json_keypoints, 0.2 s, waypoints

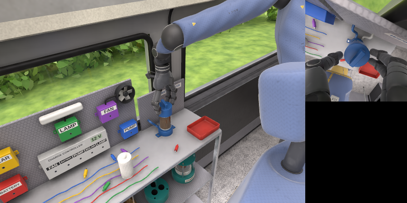R 587 -45 164, 0 0 -100, 33 -95 0, 76, tips 0 -50 176, 15 48 178, -15 49 178. Camera -15 420 676, 70 -47 -54, -59 -80 -7
{"arm": {"points": [586.7, -45.2, 284.2, 571.4, 0.0, 164.1, 602.6, -90.6, 164.2], "thumb": [0.0, -49.9, 176.4], "index": [15.2, 48.3, 178.1], "middle": [-15.2, 48.5, 178.2]}}

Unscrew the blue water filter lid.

{"arm": {"points": [587.6, -45.5, 283.0, 592.5, 2.4, 163.0, 582.5, -93.4, 163.0], "thumb": [0.0, -49.8, 176.4], "index": [15.2, 48.4, 178.1]}}
